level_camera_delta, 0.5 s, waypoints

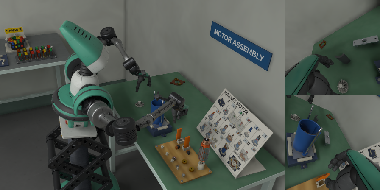R 214 989 1307, 0 100 0, 37 0 93, 25, tips 15 27 124, 23 67 126, 6 67 126, -10 40 66, -21 39 59. L 39 991 1627, -1 100 0, -73 0 -68, 88, tips 15 5 125, 24 -98 126, 6 -99 125, -10 -40 66, -22 -39 59. Base. Camera 1161, 2 54 84, 100 -3 0

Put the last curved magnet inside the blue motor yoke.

R500500499t500500500i500500500m500500500r500500500l500500499 L500500499500500500501t500501500i500500500m500500500r500500500l500500500 B515533418
